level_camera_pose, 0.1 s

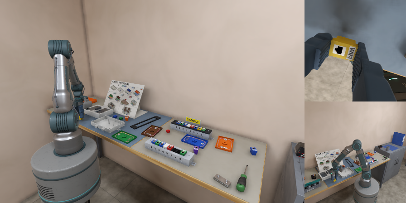R -576 546 1250, 0 100 1, 85 0 -53, 36. Base. Camera 597, 0 32 95, 100 0 0
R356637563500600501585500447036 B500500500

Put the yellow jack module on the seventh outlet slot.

R359625561500600502580501441027
